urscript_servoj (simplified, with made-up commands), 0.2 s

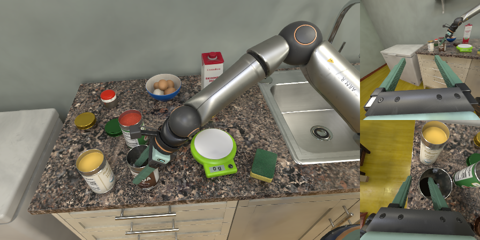R joints -55 146 42 94 -86 33 43, 605 -185 106, 57 18 -80, 28 -96 -1, 45. L joints -18 42 55 123 118 -68 136, 371 342 238, 72 -69 -7, -69 -72 -7, 80. Torso joints 353. Camera 381 101 648, 21 -66 -72, -97 -24 -6
right: servoj([-0.9609, 2.5557, 0.7351, 1.6375, -1.5068, 0.5816, 0.7505])
right: rq_move(112)
left: servoj([-0.3060, 0.7315, 0.9616, 2.1540, 2.0636, -1.1887, 2.3756])
left: rq_move(0)
set_torso([0.353])

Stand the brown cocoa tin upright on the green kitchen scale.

right: rq_move(235)
